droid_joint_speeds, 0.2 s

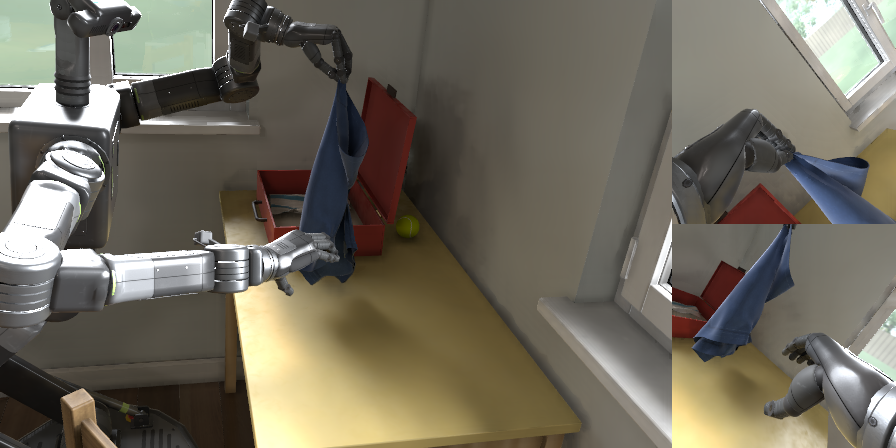R joints 70 97 -78 125 -24 8 113, 440 -291 220, 46 42 -78, 68 40 62, 79, tips 15 -1 124, 21 94 126, 4 94 125, -13 95 122, -28 94 108. L joints 106 8 -53 94 38 -92 50, 536 -57 522, 56 -13 -82, -78 26 -57, 0, tips 15 -42 124, 24 -48 125, 5 -48 126, -13 -47 122, -28 -49 109. Torso joints 246. Base. Camera 225 -1330 818, 22 88 -43, 97 -21 8

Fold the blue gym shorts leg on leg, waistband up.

[-0.85, -0.13, 0.96, -0.15, -1.04, 0.24, 1.48, 0.12, 0.000, -0.011, 0.000, 0.000, 0.012, 0.000, 0.000, 0.012, 0.000, 0.000, 0.008, 0.000, 0.000, 0.013, -0.006, 0.00, 0.00, 0.00, 0.00, 0.00, 0.00, 0.00, 1.00, 0.000, 0.000, 0.000, 0.000, 0.000, 0.000, 0.000, 0.000, 0.000, 0.000, 0.000, 0.000, 0.000, 0.000, 0.000, 0.000, 0.000, 0.000, 0.00]
